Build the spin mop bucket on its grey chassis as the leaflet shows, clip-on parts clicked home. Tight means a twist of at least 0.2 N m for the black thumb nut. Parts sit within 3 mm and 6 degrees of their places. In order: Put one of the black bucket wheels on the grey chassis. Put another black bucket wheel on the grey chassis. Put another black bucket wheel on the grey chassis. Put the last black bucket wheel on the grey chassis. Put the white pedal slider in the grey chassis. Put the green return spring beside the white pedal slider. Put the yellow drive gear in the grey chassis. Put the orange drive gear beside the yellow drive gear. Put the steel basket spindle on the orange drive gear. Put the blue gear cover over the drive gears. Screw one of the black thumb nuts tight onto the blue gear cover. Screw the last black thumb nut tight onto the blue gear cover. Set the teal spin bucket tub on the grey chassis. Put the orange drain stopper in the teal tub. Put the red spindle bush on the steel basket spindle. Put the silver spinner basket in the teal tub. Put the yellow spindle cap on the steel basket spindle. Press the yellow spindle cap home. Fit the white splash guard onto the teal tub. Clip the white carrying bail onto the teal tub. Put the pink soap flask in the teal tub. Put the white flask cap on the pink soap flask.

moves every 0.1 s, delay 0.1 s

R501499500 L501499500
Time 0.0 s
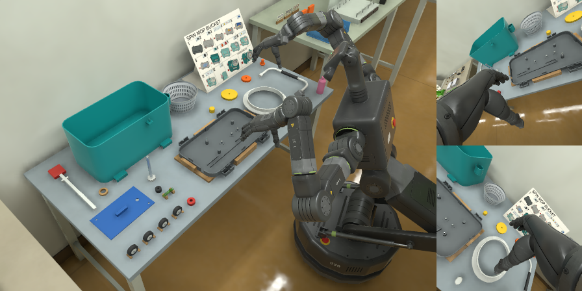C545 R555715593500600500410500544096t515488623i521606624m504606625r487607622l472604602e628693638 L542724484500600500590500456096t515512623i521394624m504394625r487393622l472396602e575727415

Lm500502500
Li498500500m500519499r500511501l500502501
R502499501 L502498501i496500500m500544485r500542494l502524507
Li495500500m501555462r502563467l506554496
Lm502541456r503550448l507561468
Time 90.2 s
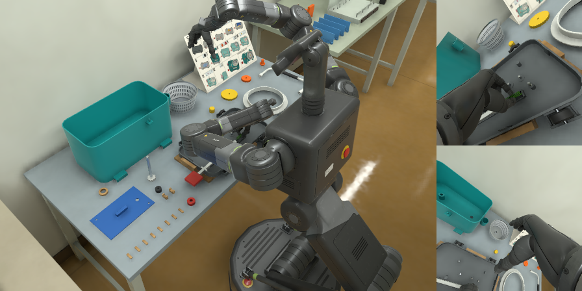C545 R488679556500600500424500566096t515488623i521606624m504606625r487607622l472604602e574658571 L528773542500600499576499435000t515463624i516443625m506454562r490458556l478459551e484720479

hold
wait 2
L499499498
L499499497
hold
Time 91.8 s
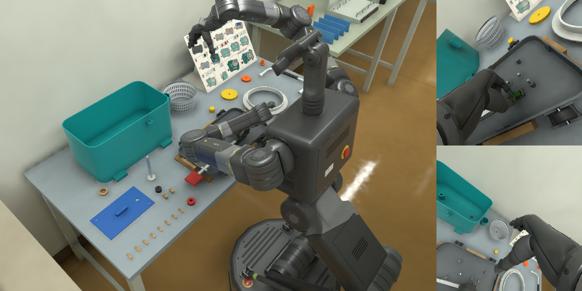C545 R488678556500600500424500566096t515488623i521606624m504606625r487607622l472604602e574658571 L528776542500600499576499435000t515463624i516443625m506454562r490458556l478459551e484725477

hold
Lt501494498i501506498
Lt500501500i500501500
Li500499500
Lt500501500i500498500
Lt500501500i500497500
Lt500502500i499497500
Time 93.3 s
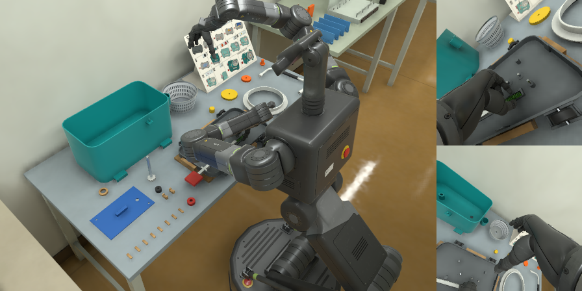C545 R488678556500600500424500566096t515488623i522605624m504606625r487592623l472599605e574658571 L528776542500600499576499435008t515469624i515436626m507457571r490459564l478460557e484725477

Rr502475452l505460452 Lm500500502
Rr501496473l502487464 Lr500500501l501500501
Rl500500483
hold
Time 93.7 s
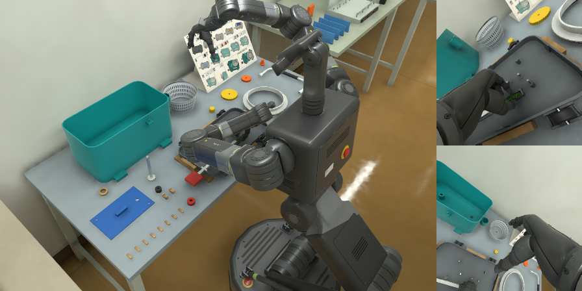C545 R488678556500600500424500566096t515488623i524605624m506606625r490540569l479538565e574658571 L528776542500600499576499435008t515469624i515436626m507456574r490459566l479460559e484725477

R502504503500501500500r500500499l500501497 L500492499
R506514512500503500500 L499481498
R511525523500506500500 L492470493
R514533531500508500500 L481463483
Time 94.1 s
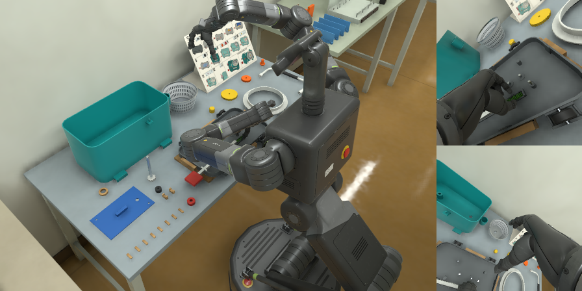C545 R489681559500600500426500567096t515488623i524605624m506606625r490540566l478539560e575660572 L528773542500600499576499435008t515469624i515436626m507456574r490460566l479461559e484724477

R515536534500509500500 L471464474e468474480
R515537534500510500500 L464470467e462468471
R515537534500510500500 L460477463e463473462
R516537535501510500500 L459481462e466482455
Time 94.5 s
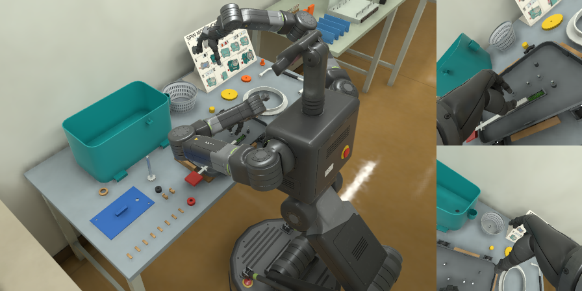C545 R494696572500600500434500575096t515488623i524605624m506606625r490540566l478539560e583668579 L517759533500600500576500435008t515469624i515436626m507456574r490460566l479461559e473715469

R517538535501511500500 L459482462e470487450
R516538535500511500500 L459482463e473487447
R516537535500511500500 L460482463e477486443
R516538535500512500500 L460484463e482486441
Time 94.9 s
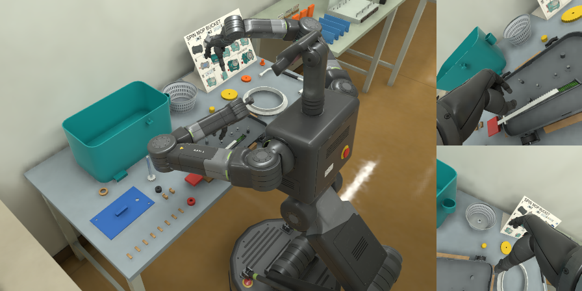C545 R501711587500600500446500584096t515488623i524605624m506606625r490540566l478539560e591676584 L501752517500600500576500435008t515469624i515436626m507456574r490460566l479461559e460708449

R516537535501512500500 L459483463e486486437
R516538535500512500500 L459483463e491486435
R516538535500511500500 L459482462e497488434
R515538534500511500500 L459482463e503492435
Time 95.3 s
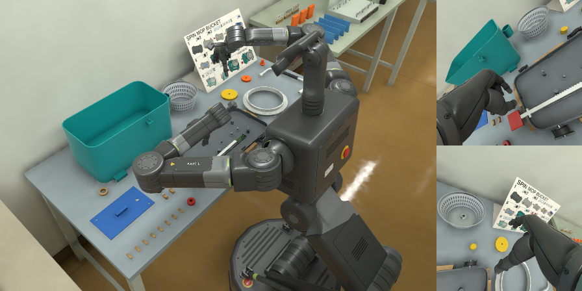C545 R507727602500600500461500592096t515488623i524605624m506606625r490540566l478539560e596684586 L484746502500600499576500435008t515469624i515436626m507456574r490460566l479461559e454703424

R515540533501511500500 L459483463e508492435
R514541532501511500500 L459483463
R513543529501510500500 L460482463
R512546526500510500500 L460483462
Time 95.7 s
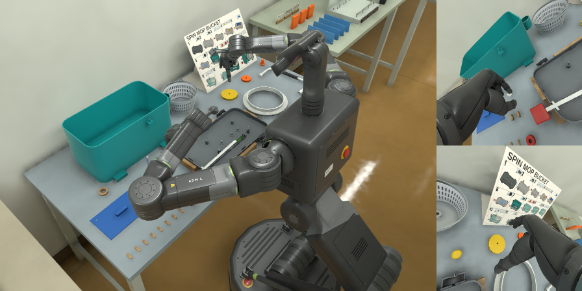C545 R512744616500600500476500597096t515488623i524605624m506606625r490540566l478539560e598691587 L467739487500600499576500435008t515469624i515436626m507456574r490460566l479461559e457699398

R510547521500510500500 L461483464
R507544516501508500500 L463484467
R506541510501507500500 L467486471
R503532505 L474488476
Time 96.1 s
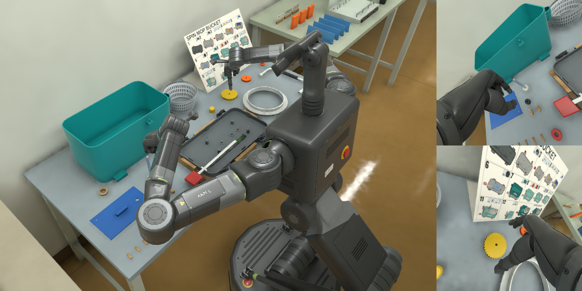C545 R516763625500600500489500599096t515488623i524605624m506606625r490540566l478539560e596699587 L452732473500600499576499435008t515469624i515436626m507456574r490460566l479461559e466695378

R501521501500502501500 L484492484501500500500
R501509500 L493495492
hold
hold
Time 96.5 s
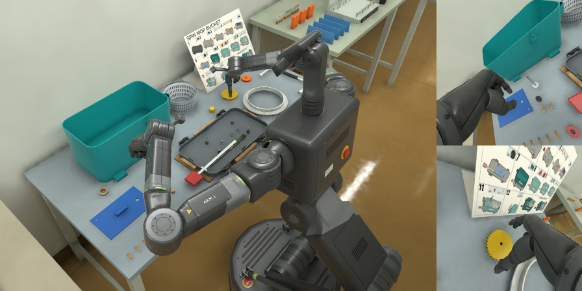C545 R517773626500600500493500600096t515488623i524605624m506606625r490540566l478539560e595704586 L444729466500600500576500435008t515469624i515436626m507456574r490460566l479461559e471694372

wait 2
L501499500
R501498500 L501499501
R502498500 L502499501
hold
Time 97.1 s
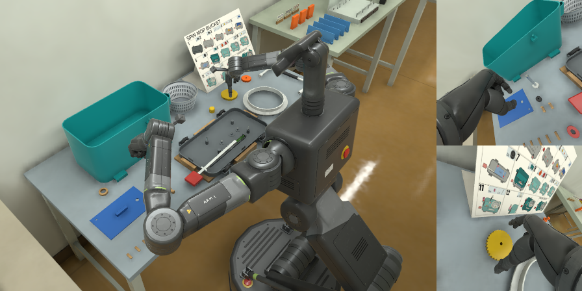C545 R517773627500600500493500600096t515488623i524605624m506606625r490540566l478539560e595704586 L444729466500600500576500435008t515469624i515436626m507456574r490460566l479461559e470694372

hold
hold
R500507500t500505501i500492501m500495500
R500515501500501500500
R500519501t500504501i500493500m500495500
